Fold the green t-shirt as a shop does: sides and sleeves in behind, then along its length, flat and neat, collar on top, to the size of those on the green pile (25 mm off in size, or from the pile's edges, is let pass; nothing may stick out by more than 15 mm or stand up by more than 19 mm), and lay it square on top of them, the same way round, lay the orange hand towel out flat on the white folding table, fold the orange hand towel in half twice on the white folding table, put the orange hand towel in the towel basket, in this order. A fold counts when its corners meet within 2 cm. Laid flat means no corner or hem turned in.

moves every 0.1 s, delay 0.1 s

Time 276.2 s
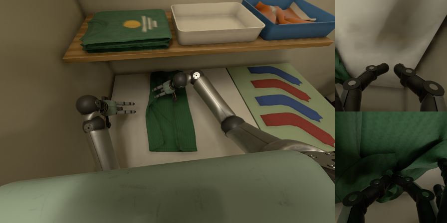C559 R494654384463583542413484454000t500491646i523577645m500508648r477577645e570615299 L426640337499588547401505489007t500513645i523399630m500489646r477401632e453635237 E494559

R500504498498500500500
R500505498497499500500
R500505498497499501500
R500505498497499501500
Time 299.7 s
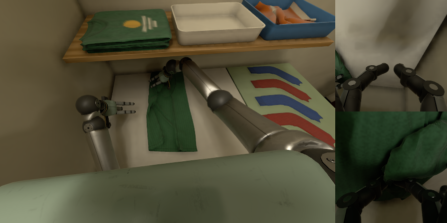C559 R489658410470587538409485463005t500487643i523587641m500510644r477588640e552595317 L426639337499588547401505489007t500513645i523399630m500489646r477401632e453635237 E494559

R501495498i500507495r500506495
R501487498501499500500i500507495m500502501r500505496
R502482498502498500500i500506496r500505496
R502481498503498501500i500505497
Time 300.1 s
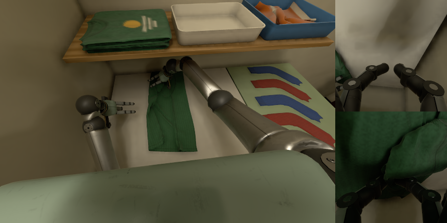C559 R489656410470587539409485462008t500486644i523593637m500512646r477594636e553595317 L426640337499588547401505489007t500513645i523399630m500489646r477401632e453635237 E494559

R502483497i500504497r500504497
R501486495502499500500t500495501i500506495m500504501r500504496
R501488493503499500500t500492501m500507501r500504496
R501490489503499501500t500491500i500504496m500507500
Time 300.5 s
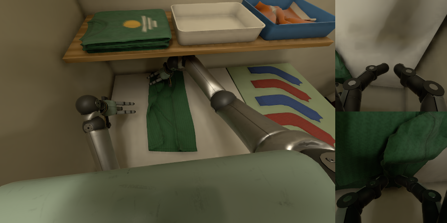C559 R489648408468585541410486459012t500485645i523599633m500515647r477600632e557597316 L426639337499588547401505489007t500513645i523399630m500489646r477401632e453635237 E494559

R502491486502499501500t500494500i500503497m500505500r500502498e507512491
R502491482502499500500
R502493479502499500500
R502494477502499501500
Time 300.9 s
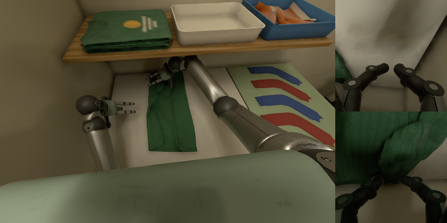C559 R490645403467584544410487458024t500478645i523602629m500520647r477602629e560601313 L426640337499588547401505489007t500513645i523399630m500489646r477401632e453635237 E494559

R503495476502500501500
R502496475
R502497476501499500500
R502498476502499500500
